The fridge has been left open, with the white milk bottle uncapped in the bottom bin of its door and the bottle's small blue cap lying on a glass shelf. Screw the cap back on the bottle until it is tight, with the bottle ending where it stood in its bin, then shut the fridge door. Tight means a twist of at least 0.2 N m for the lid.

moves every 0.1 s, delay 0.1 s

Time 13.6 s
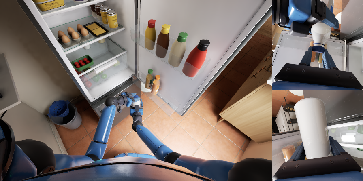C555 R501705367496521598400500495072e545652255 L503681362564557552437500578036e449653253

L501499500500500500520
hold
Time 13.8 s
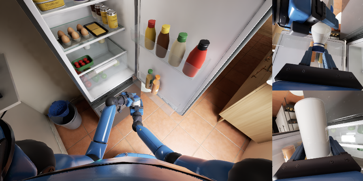C555 R501705367496521598400500495072e545652255 L503681362564557552437500578036e449653253

hold
hold
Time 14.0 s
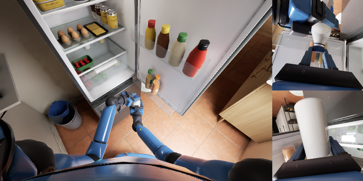C555 R501705367496521598400500495072e545652255 L503681362564557551437500578036e449653253

hold
hold
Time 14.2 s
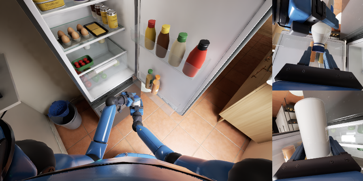C555 R501705367495521598400500495072e545652254 L504681362564557552437500578055e449653253

hold
hold
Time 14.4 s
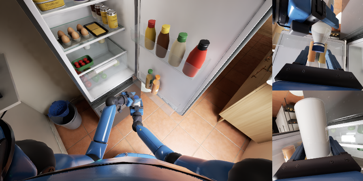C555 R501705367495521598400500495072e545652254 L504681362564557552437500578056e449653253

L499500500499498501500
L499501500498495503500
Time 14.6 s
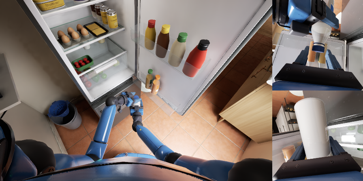C555 R501705367495521598400500495072e545652254 L504681362564557552437500577056e449653253

L500502500494490506500
L500503500490483509500
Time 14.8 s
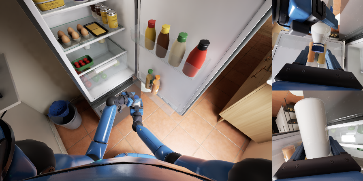C555 R501705367495521598400500495072e545652254 L503681362559561553433500574056e450653253

L498502501486476511500
L497503500482471512500
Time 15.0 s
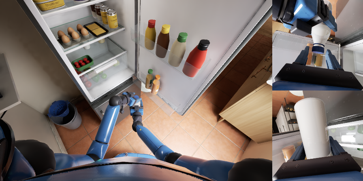C555 R501705367496521598400500495072e545652255 L503682362546570555422501563056e451653256

L496503500479465511500
L496503499476460509500
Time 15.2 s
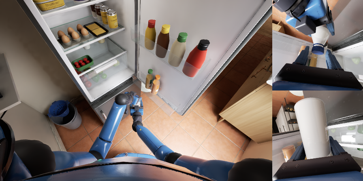C555 R501705367496521598400500495072e545652255 L502683362526581553409501542056e455652262

L497502498474457504500
L497502497474454500500
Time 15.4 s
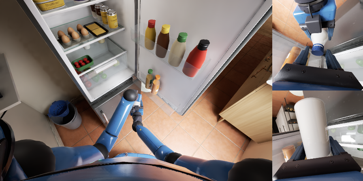C555 R501705367496521598400500495072e545652255 L502684362506591542401501512056e462649272

L498501496476453496500
L499500496480451493500
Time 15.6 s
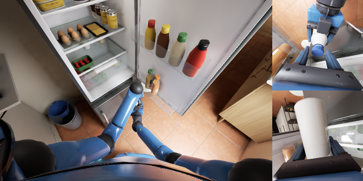C555 R501705367496521598400500495072e545652254 L501684361495597524403501475056e466645281

L500499496485450492500
L500499497491450492500
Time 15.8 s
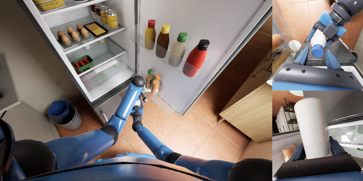C555 R501705367495521598400500495072e545652254 L501684360495600508419501441056e468642287

L501499498496450494500
L500499499498451497500
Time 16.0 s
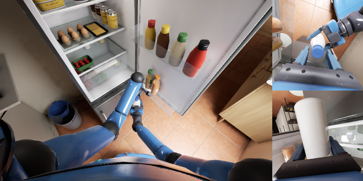C555 R501705367495521598400500495072e545652254 L501684360498600501448500415056e468641289

L500499500500454499500
L500500500500456500500
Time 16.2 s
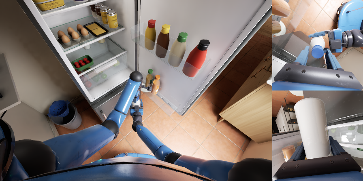C555 R501705367495521598400500495072e545652254 L501684360500600500483500402056e468641289

L501500499500460500491
L500499500501464500500
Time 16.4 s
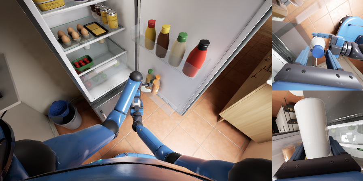C555 R501705367495521598400500495072e545652254 L501684360500600499515499401056e468641289

L500499500501469500500
L500500499500475500500
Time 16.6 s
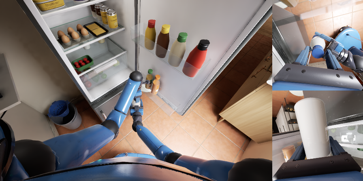C555 R501705367495521598400500495072e545652254 L501684360500600500541500409056e468641289

L500500499500483500500
hold
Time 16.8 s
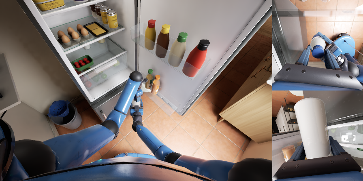C555 R501705367495521598400500495072e545652255 L501684360500600500556500417047e468641289

L500499500500499500500
hold
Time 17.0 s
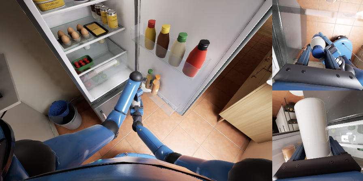C555 R501705367495521598400500495072e545652254 L501684360500600500559500419047e468641289

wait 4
L500500499500500500493
hold
hold
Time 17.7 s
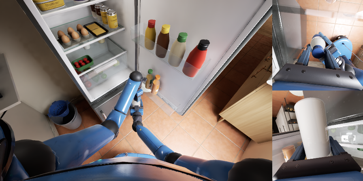C555 R501705367495521598400500495072e545652254 L501684360500600500558500419047e468641289

hold
hold
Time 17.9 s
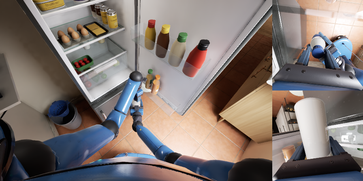C555 R501705367495521598400500495072e545652254 L501684360500600500558500419040e468641289

L500499500500500500493
hold
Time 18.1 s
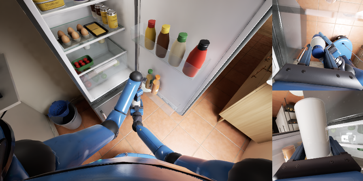C555 R501705367495521598400500495072e545652255 L501684360500600500558500419037e468641289

L500499500500500500493
hold
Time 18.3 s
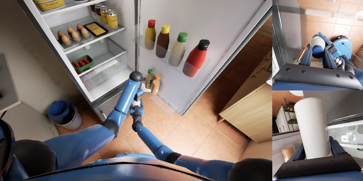C555 R501705367495521598400500495072e545652255 L501684360500600500558500419037e468641289

hold
L500499500501501500500
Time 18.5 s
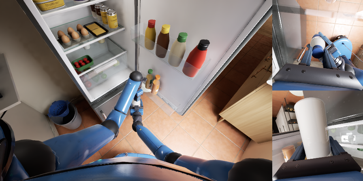C555 R501705367495521598400500495072e545652255 L501684360500600499558500419037e468641289

L500499500501509500500
L500499500500520500500
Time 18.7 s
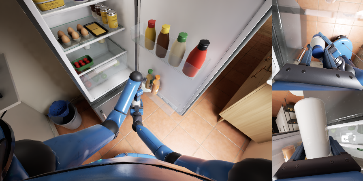C555 R501705367496521598400500496072e545652255 L501684360500600500553500416037e468641289

L500500500500534500500
L500500500500545500500
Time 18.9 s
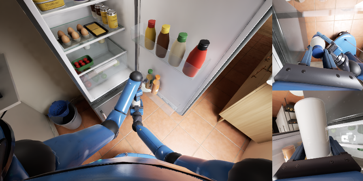C555 R501705367496521598400500496072e545652255 L501684360500600500531500405037e468641289

L500499499500550500500
L500499499500551500500
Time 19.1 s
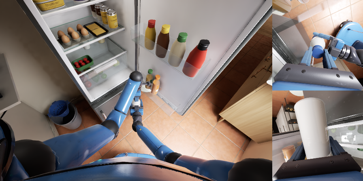C555 R501705367496521598400500496072e545652254 L501684360500600500493500400037e468641289

L500500499500551500500
L500500500500551500500
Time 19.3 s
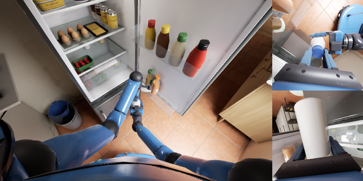C555 R501705367496521598400500496072e545652254 L501684360500600500455500411037e468641289

L500500500500551500500
L500499500500551500500
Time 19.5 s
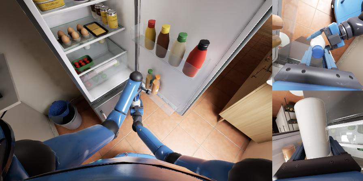C555 R501705367496521598400500495072e545652254 L501684360500600500424500435037e468641289

L500499499500551500500
L500500499500551500500
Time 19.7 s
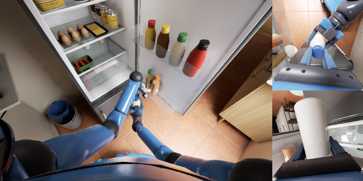C555 R501704367496521598400500496072e545652254 L501684360500600500405500469037e468641289

L499500499500551500500
L499500499500551500500
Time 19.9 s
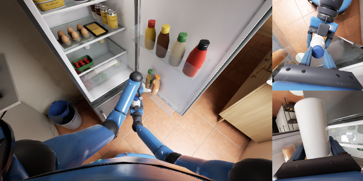C555 R501705367496521598400500495072e545652254 L501684360500600500400500508037e468641289

L500500500500552500500
L500500500500552500500
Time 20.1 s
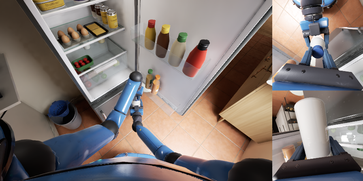C555 R501705367496521598400501495072e545652255 L501685360500600500411500546037e468641289

L499499500500551500500
L499499499500551500500
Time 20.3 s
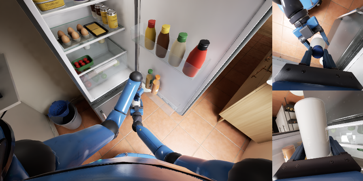C555 R501705367496521598400501495072e545652255 L501685360500600500436501577037e468641289

L499500499501551500500
L499500499501551500500
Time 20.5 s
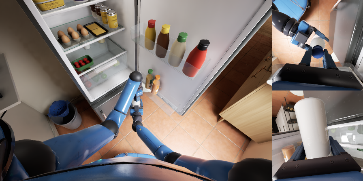C555 R501705367496521598400501495072e545652255 L501685360501600500471500596037e467641289

L499500500500551501500
L499500500500551501500
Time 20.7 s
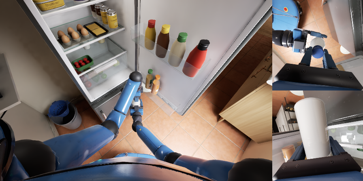C555 R501705367496521598400501495072e545652255 L501685360500600500510500600037e468641289

L500499500500551500500
L499499500501550500500
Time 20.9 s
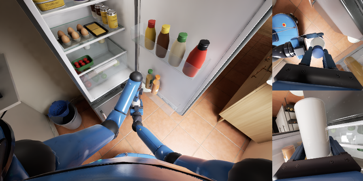C555 R501705367496521598400500495072e545652255 L501685360500600499547500588037e468641289

L499499500501545500500
L499500500500539500500
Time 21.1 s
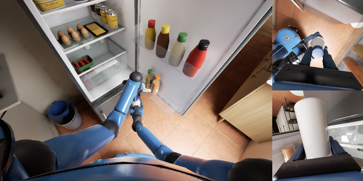C555 R501705367496521598400501496072e544652255 L501685360500600500574500567037e468641289

L499499500500532500500
L500499500501525500504
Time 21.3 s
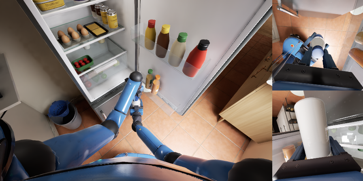C555 R501705367497521598400501497072e544652255 L501685360500600499588500548037e468641289

L500499499501520500500
L500499499500514500500
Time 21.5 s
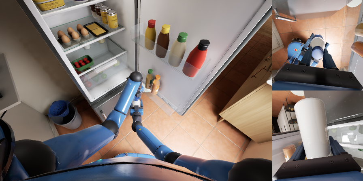C555 R501705367497521598400500497072e544652255 L501685360500600500594500534037e468642289

L500499499500508500500
hold
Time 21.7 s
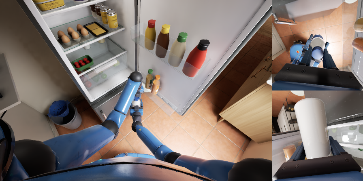C555 R501705367497521598400500497072e544652255 L501685360500600500596500529037e467642289

hold
hold
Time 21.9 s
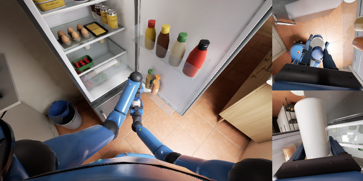C555 R501705367497521598400500497072e544652255 L501685360500600501596500529036e468642289

hold
L500500499499502500525
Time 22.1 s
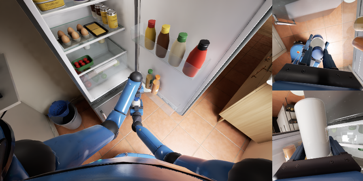C555 R501705367497521598400500497072e544652255 L501685360500600501596500529036e467642289

hold
hold
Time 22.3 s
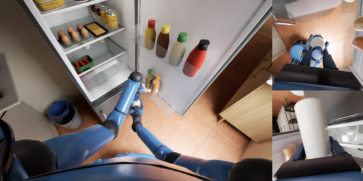C555 R501705367497521598400500497072e544652255 L501685360500600500596500529036e468641289

hold
hold
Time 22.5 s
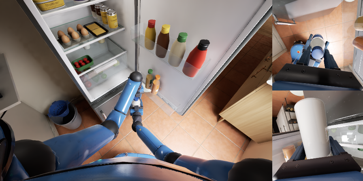C555 R501705367496521598400500495072e545652254 L501685360500600500596500528059e468641289

hold
L500496500
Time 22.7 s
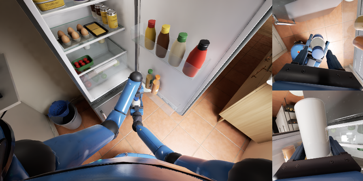C555 R501705367495521598400500495072e545652254 L501685360500600500596500528061e468641289

L500491500
L496487497502499500500
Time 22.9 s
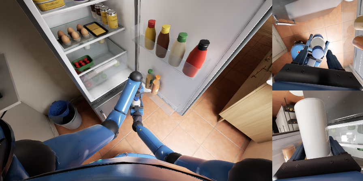C555 R501705367495521598400500495072e545652254 L501683360500600500596500527061e468641289

L489485492503496501500
R501496499 L478487486505493502500
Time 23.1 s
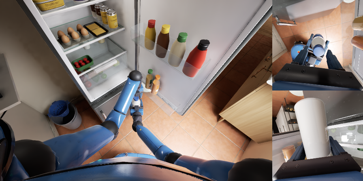C555 R501705367495521598400500495072e545652254 L499680358500600502595500530061e466643287

R504492497500502500500 L467493480508490503500
R511484494500506500500 L459499474509487504500
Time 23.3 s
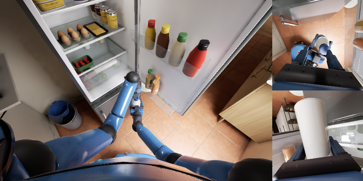C555 R502703367497521598400500497072e545652253 L492678354497600508593500537061e463646280

R517475492501510500500 L455502471508486504500
R522467489501512500500 L454505469505486504500
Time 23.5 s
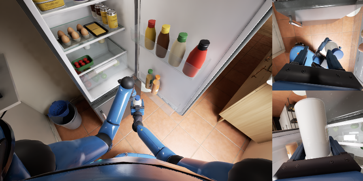C555 R506698365504521598400500504072e548653250 L482678348493599514588499547061e458650271

R527462487500515500500 L453509469502486503500
R530459487500516500500 L453512468501485502500
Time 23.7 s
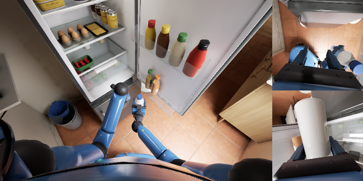C555 R512690362515521597401500515072e551653246 L472680341490598515583500556061e453652262

R530458487501516500500 L453512467501485501500
R530457486501517500500 L453512467501486501500
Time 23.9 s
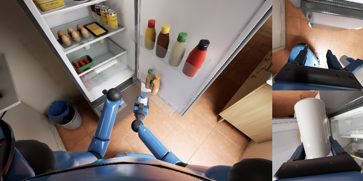C555 R518681359526522594404500527072e553653243 L461683334488598515576500565061e449653253

R530457485501517500500 L453512467501486501500
R530458485501517500500 L453511467500486502500
